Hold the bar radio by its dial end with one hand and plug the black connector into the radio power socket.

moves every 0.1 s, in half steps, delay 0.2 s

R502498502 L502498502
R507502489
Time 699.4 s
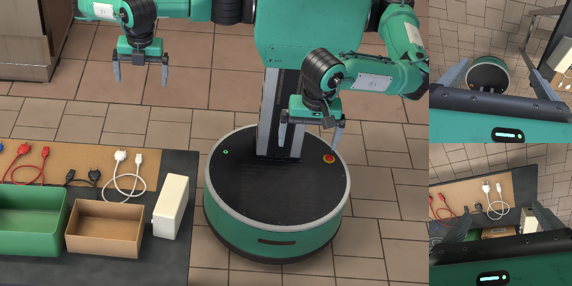C544 R466768580500600500600501495110e424752652 L567755513500600500400500505110e636738562

R515510467500504500500
R528522439500506500500
R539532415500508500500
R544540400500508500500
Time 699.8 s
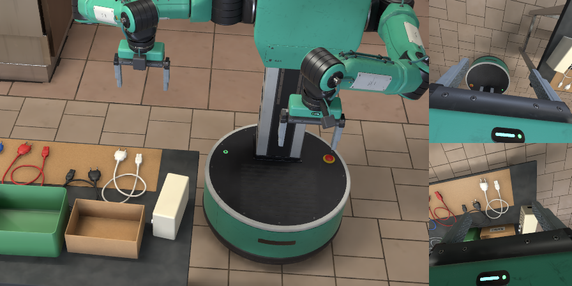C544 R469770573500600501600500493110e425752645 L567755513501600500400501505110e636738562

R544542398498508500490
R544544400498510500500e535508413
R542546404498510500500
R542548406498508502500
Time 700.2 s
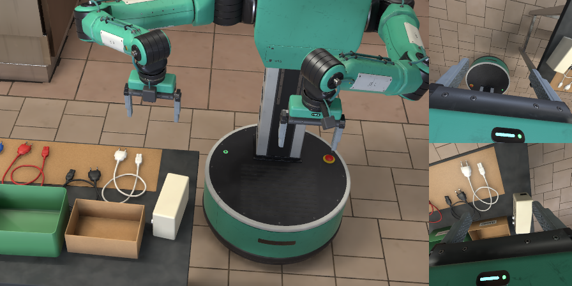C544 R477780551500600501599500486110e431754626 L566755512501600500400501505110e636738562

R539554409498508502500
R534548423498506500500
R528542439498506500500
R521530456
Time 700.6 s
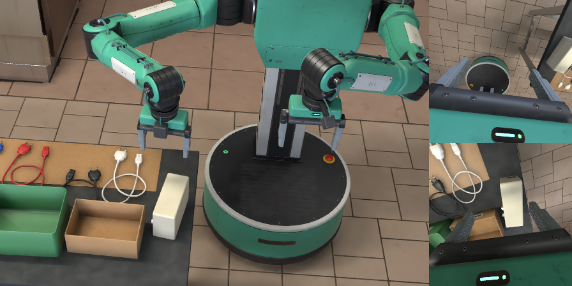C544 R484790534500600501598500481100e438756613 L567755512500600500400500505110e636738562

R513520471498504500500
R508510485498502500500
R505502494
hold
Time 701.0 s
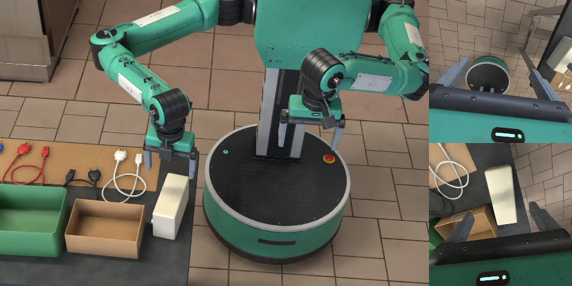C544 R488796525500600501598500478100e444759605 L567755512501600500400501505110e636738562

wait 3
R502496502
R504494504
hold
hold
R502502500500500500482
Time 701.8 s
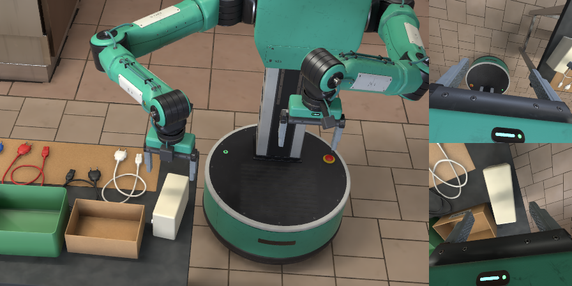C544 R488796525500600500598500478100e444759604 L567755512501600500400501505110e636738562

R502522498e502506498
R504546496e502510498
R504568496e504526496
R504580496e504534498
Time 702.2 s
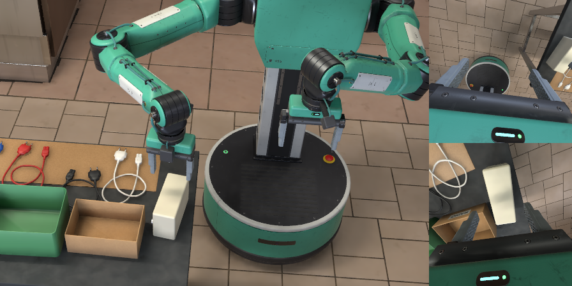C544 R488798525500600500598500478082e444760604 L567755512501600500400500505110e636738562

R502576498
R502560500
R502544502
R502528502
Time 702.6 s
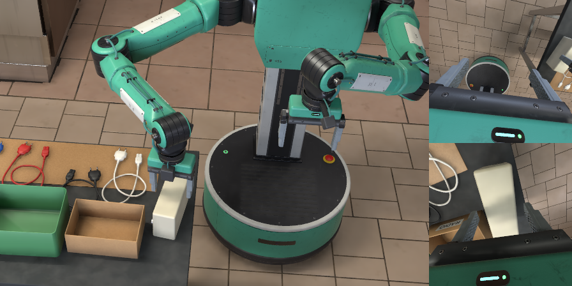C544 R489815524500600500598500479082e444766605 L566755512501600500400501505110e636738562

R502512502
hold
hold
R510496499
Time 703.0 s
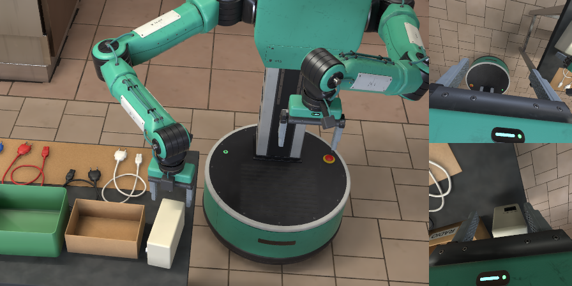C544 R489821524500600500598500479082e445768605 L567755512501600500400501505110e636738562

R517494492500498500500
R512492477
R502492460
R494494441
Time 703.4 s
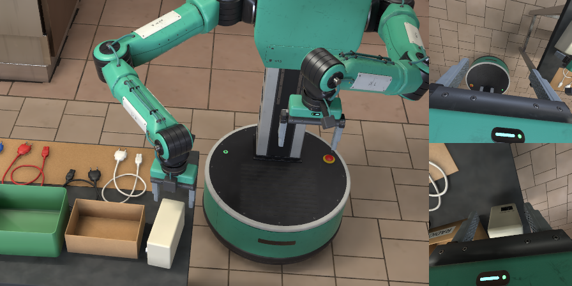C544 R491821522500600500598500479082e446768604 L567755512501600500400501505110e636738562

R489496431
R489498435
R490502443e542492460
R492502459
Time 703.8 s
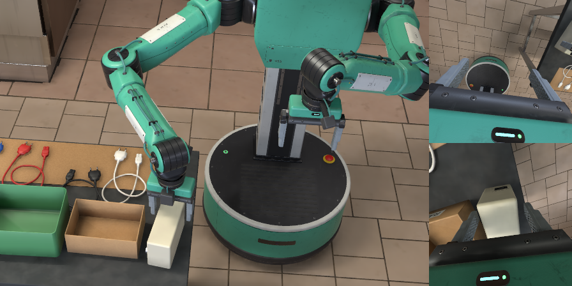C544 R489820509501600501598500479082e452768596 L567755512501600500400501505110e636738562

R494500475
R499498490
hold
hold
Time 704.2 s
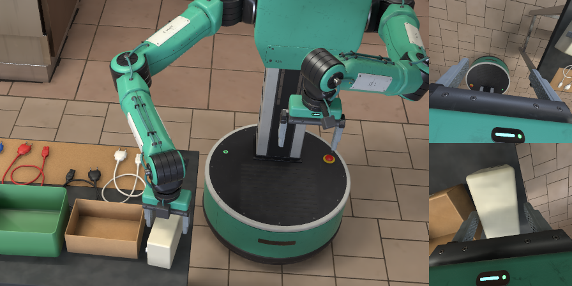C544 R487821501500600501598500479082e459767590 L567755512501600500400501505110e636738562

hold
R502498502500500500460
R502498502500500500460
R502498502500500500460
R502498502498500500460
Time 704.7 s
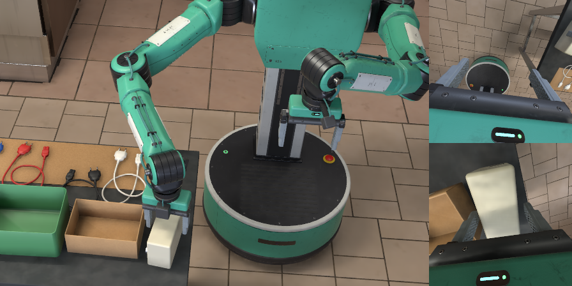C544 R487821501500600500598500479066e459767590 L567755512501600500400501505110e636738562

R502498502498500500490
R502498502500500500490
R503488510500500500490 L499502508498504502478
R504474522 L490510515495512506500e514500497
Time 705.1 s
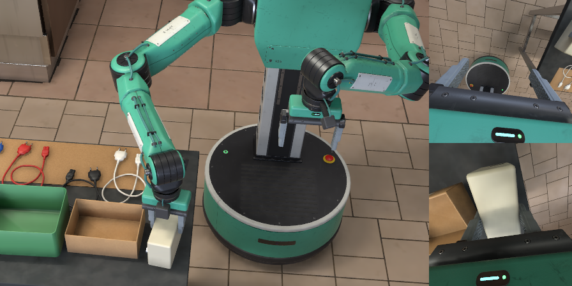C544 R487821501500600500598500479060e459767590 L567755512501600500400501505110e636738562

R503462547 L481518526493522509500e526496497
R504456577 L472524537489532511500e534496497
R504466597500496500500 L465532545487538513500e534498497
R506478603500490500500 L463536547488540515500e532510497
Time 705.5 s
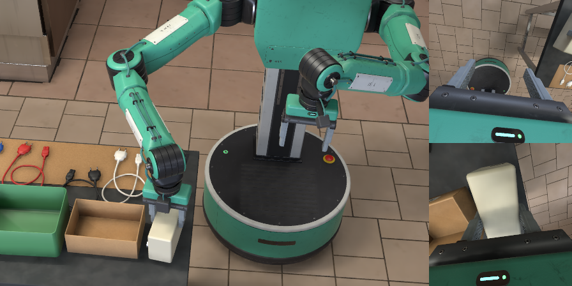C544 R487818506500600500598500479060e455766593 L564757515497600497401497513088e640738562

R506488595502476500500 L463536545488542515500
R506490575502458500500 L463536545488542515500
R506492559502444500500 L464534543488540515500
R505492551502440500500 L461536544488540515500
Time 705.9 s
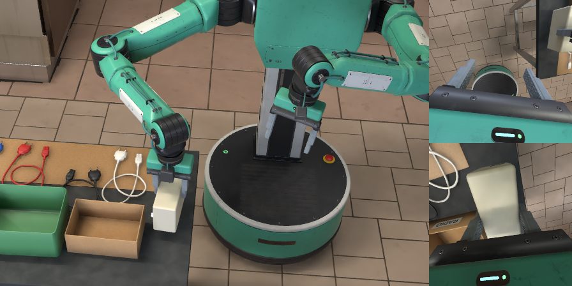C544 R488813528500600500600500492060e441765609 L555766525484598490411490545088e648742561

R503490549500438500500 L461534546486540515500
R503490547500440500500e483492524 L463534547486538515500e503552494
R503492547500440502500e483492526 L463534547488540515500
R503494547502440502500e488494521 L463534547488540515500
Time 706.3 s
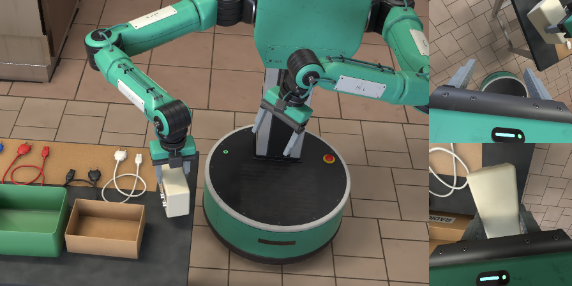C544 R489813537500600501595500530060e438765614 L547773533472595488427487567088e650748560

R503498547502440500500e488498523 L463534547488540515500
R505500547500440500500e487498525 L463532547486540515500
R503504547500438502500e485500529 L463534549487540513500
R503504547500440502500e487500527 L463534549489540513500
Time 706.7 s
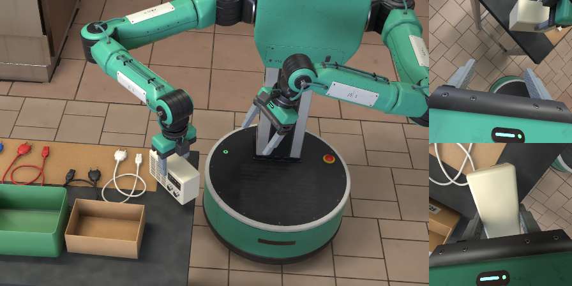C544 R489813548499600501569500572060e434763622 L538781544458590490455488588088e650761560

R504504545500442500500e489498525 L465534547488538515500
R504504545500444500500 L467534547488538515500
R502508538500450502500 L472528541489534513500
R503518530500460502500 L476522534491528509500
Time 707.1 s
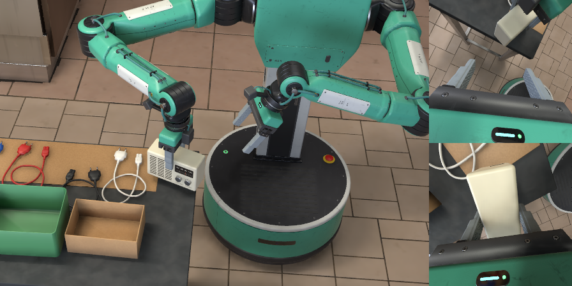C544 R490814556498600500536500593060e431763627 L531788552448585495480493598088e649767561

R502524522502472500500 L481516526493520507500
R503522512 L488510519495514506500
R502512504500496500500 L495504514498508504500
R502502502
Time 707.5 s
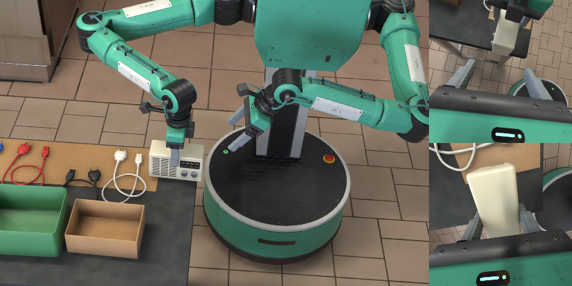C544 R490819563497600500506500600060e430764631 L525793560441581501501499600088e648774562

L502500502
hold
hold
hold
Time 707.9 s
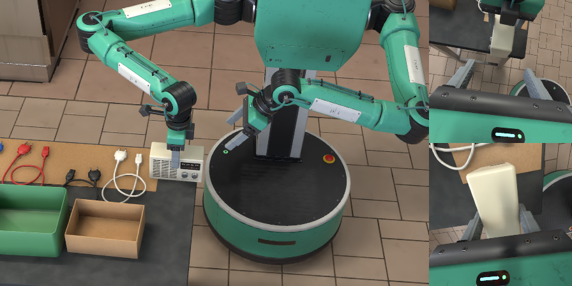C544 R490820563498600500504500600060e430764631 L524794561440580503505500600088e647775562

hold
L502496504
hold
L502496502
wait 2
R502496502
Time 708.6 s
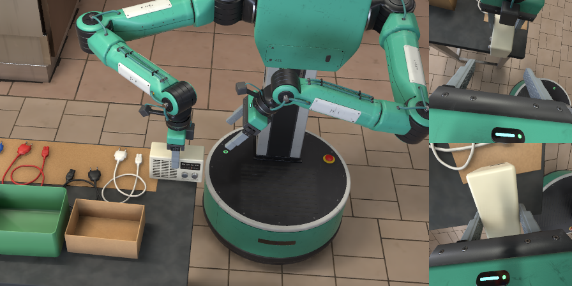C544 R490820563498600500504500600060e430764631 L524794561440580503504500600088e647775562

hold
hold
hold
R502494502
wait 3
R502494502500500500522
R502498502
hold
hold
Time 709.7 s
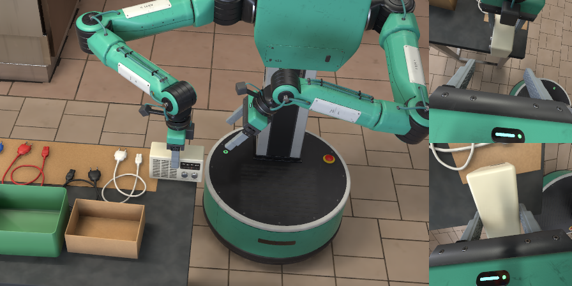C544 R490820563498600500504500600072e430764631 L524794561440580503504500600088e647775562

R502498500
hold
hold
R502494502
R500476502
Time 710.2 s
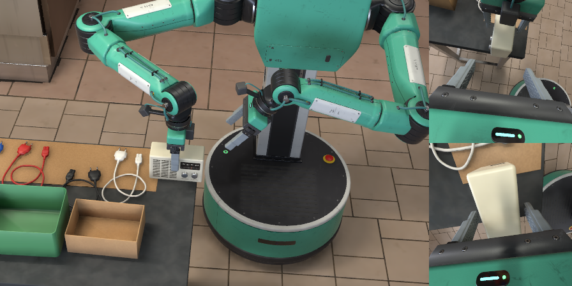C544 R490820563498600501504499600082e430764631 L524794561440580503504500600088e647775562

R494456501498496500500
R470436499498482500500
R442430496500468500500
R414448491500452500500
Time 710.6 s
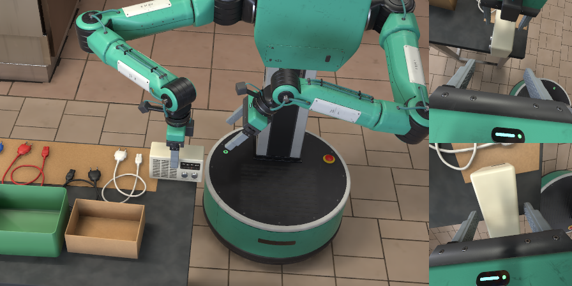C544 R489816563498600500503500600082e429763632 L524794561440580503504500600088e647775562

R395476489500442500460
R387496489500438498460
R385506488500436498460
R387512489500436500476 L496504502
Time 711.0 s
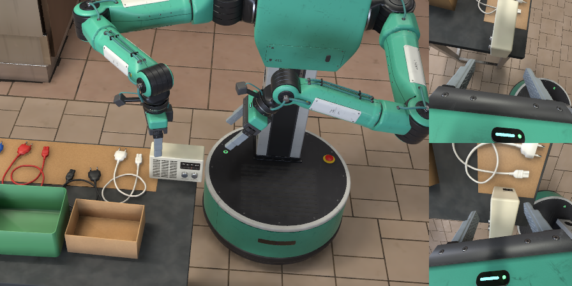C544 R473806561498600499472500596077e426759640 L524794561440580503504500600088e647775562

R389516489498436502500 L488512503
R389522489498436502500 L479520504
R391528489500438500500 L474526503
R395532489500442500500e498496498 L469528505
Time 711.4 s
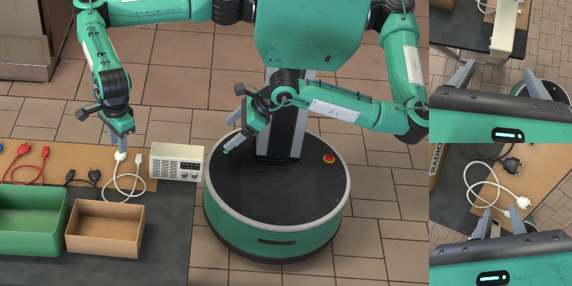C544 R445809558500600499427500569031e424759649 L522796561440580503504500600088e645776562

R402534490500446500500e503500494 L467528505
R420532492498454502500 L469528505
R442534494498466502500 L474526503500498500500
R464530496500478502500 L478522504
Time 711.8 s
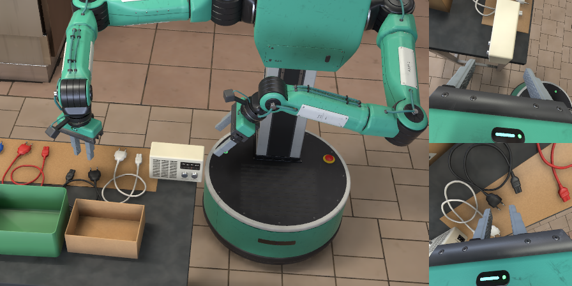C544 R425815556501600500407501538031e424759649 L516801562440580503505500600088e640779563

R484522498500488502500 L482514502
R496512500 L488510503
L494506503
hold
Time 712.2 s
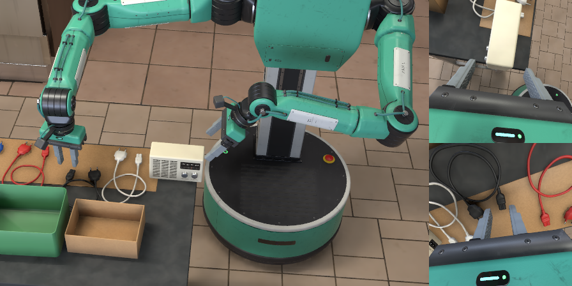C544 R416822555500600501402500520031e425760647 L511807562440580503504499600088e636781564

hold
hold
R502510502500500500495 L496506502500500500496
R504524502500498500500 L488516503
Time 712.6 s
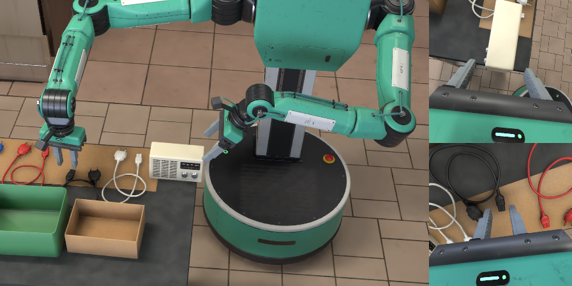C544 R416823555500600500402500520031e425761647 L510808562440580503504500600088e635781564

R504536502 L481524504
R502536502 L479524504
R502532502 L478524502
R502526502 L480526502
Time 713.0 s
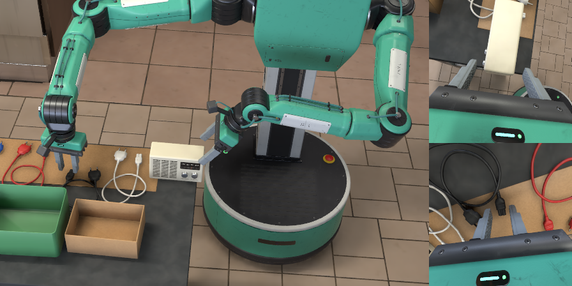C544 R416830555500600500402500519031e425762647 L506812563441580503504499600084e631784566

R502518500 L481524504
R500512500 L483518504500502500500
R500506498 L490512501
R500502496 L494508501
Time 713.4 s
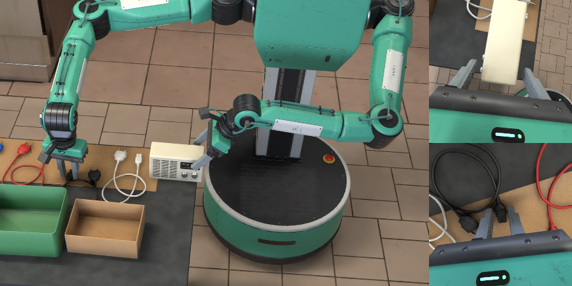C544 R416834555500600500402500519026e425763646 L502817563441580503504499600084e628786567

hold
hold
hold
R502496502500500500474 L502498502498500500460
L502498502498500500460
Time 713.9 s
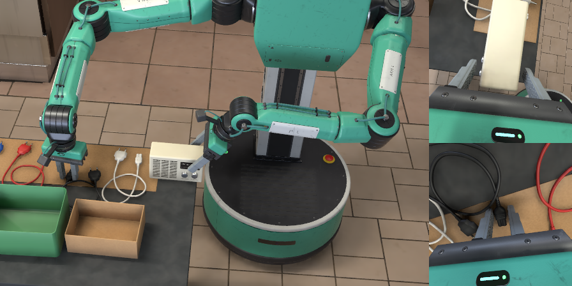C544 R416835554500600500402500519026e425763645 L500819563441580503505499600084e626787568

L502498502500500502460
L502498502500500502490
R504486502 L502498502500500500490
R504464502500502500500 L502498502500500500490
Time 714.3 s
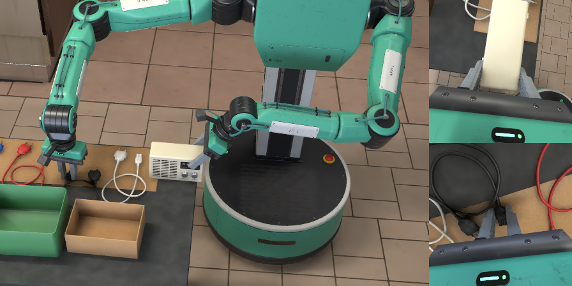C544 R416835554500600500402500519019e425763645 L500819563441580503505500600060e626787568

R506436503498506500500
R512410505500510500500
R517394508500514500500
R521390510500518500500
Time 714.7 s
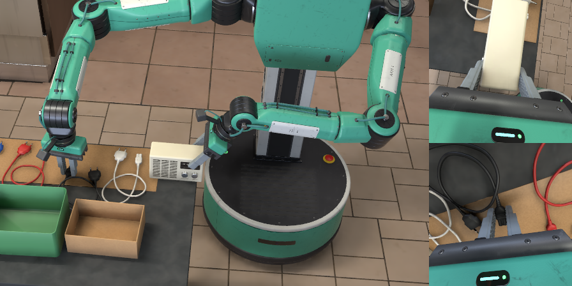C544 R416826555500600500402500522019e425761647 L500819563441580503505500600060e626787568

R525402511500526500500
R531420513500536500500
R533442513500542500500
R535458514500544500500e498488502
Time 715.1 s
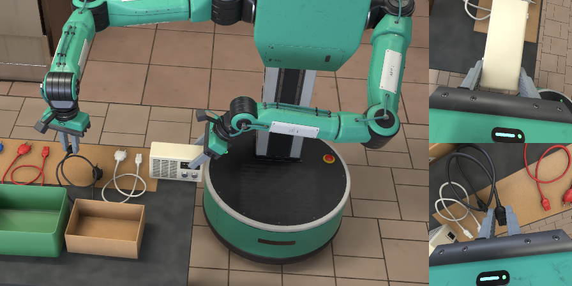C544 R421805556500600499407500538019e424758649 L501819563441580503505500600060e626787568

R535468514500544500500
R535472514500544500500
R535478514500544500500
R535484514500544500500
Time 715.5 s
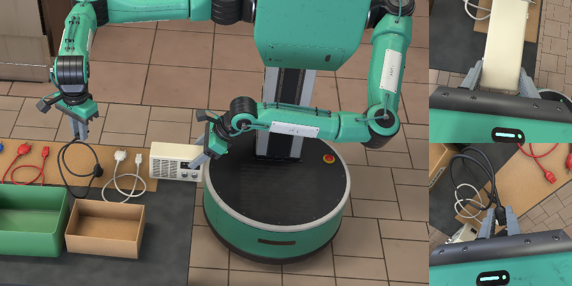C544 R427797558499600499422500562019e424756651 L501819563441580503505500600060e626786568

R535498514500546500500
R535514516500544500500
R537528516502546500500
R539534514500546500500
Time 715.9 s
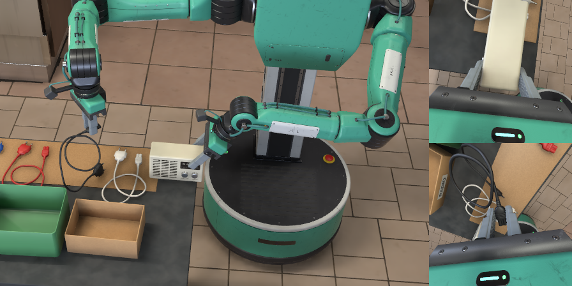C544 R434795561499600499446500584019e424756652 L501819563441580503505500600060e626786568

R539538514500544500500
R541542516500544502500
R543550514500540502500
R551562511500534500500
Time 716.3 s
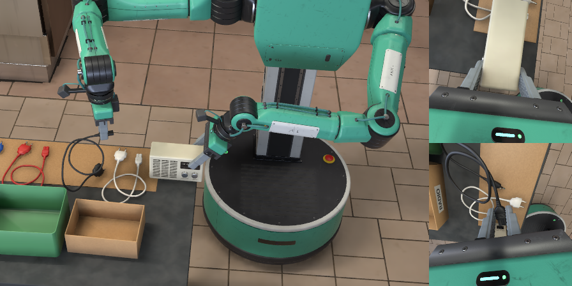C544 R442802564498600500477500597019e424757654 L501819563441580503505500600060e626786568

R551566509500524500500
R548564507500514500500
R540554506
R534546505
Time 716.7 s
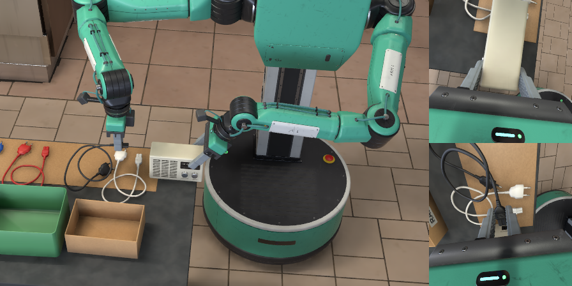C544 R451815566497600500501500600019e424759654 L501819563441580503505500600060e626786568

R524532502
R518520502
R512510503
hold
